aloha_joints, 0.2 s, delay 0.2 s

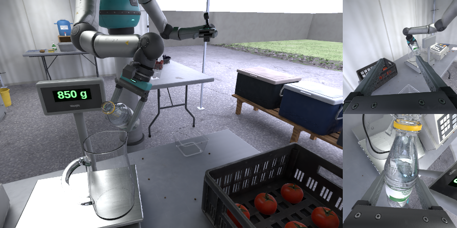R joints 13 37 0 77 13 -110 -105, 290 -481 313, -33 -32 -89, -94 2 35, 63. L joints 13 33 -8 89 -62 80 -86, 393 93 507, 8 -99 -7, -99 -8 -8, 80. Torso joints 542. Camera 616 -907 580, -33 84 -43, 93 36 0
[0.232, 0.569, -0.141, 1.550, -1.076, 1.394, -1.495, 1.00, 0.230, 0.644, 0.006, 1.349, 0.230, -1.913, -1.828, 0.78, 0.542]

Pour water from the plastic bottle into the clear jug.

[0.231, 0.570, -0.140, 1.550, -1.076, 1.395, -1.496, 1.00, 0.228, 0.646, 0.009, 1.357, 0.232, -1.917, -1.829, 0.75, 0.542]
